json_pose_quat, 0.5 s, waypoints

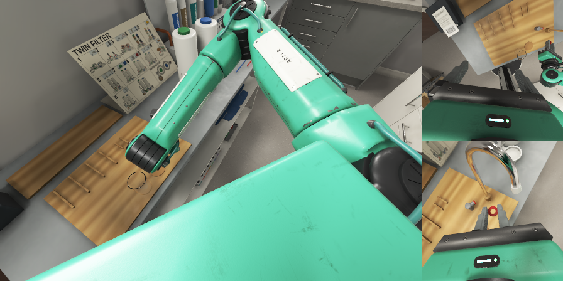R 466 -16 101, 62 -20 -76, -30 -95 1, 22. L 403 300 384, 0 0 -100, 0 -100 0, 110. Base. Head -25 57. Camera 118 -28 582, 49 -24 -84, -43 -90 0
{"right": {"position": [0.466, -0.016, 0.101], "rotation": [0.055, 0.928, -0.141, 0.340], "gripper": 0.022}, "left": {"position": [0.403, 0.300, 0.384], "rotation": [0.001, 1.000, 0.001, -0.001], "gripper": 0.110}, "base": [0.000, 0.000, 0.000], "head": [-0.444, 0.989]}

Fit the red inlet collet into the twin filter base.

{"right": {"position": [0.466, -0.016, 0.100], "rotation": [0.055, 0.928, -0.140, 0.341], "gripper": 0.000}, "base": [0.003, -0.012, 0.043], "head": [-0.443, 0.988]}
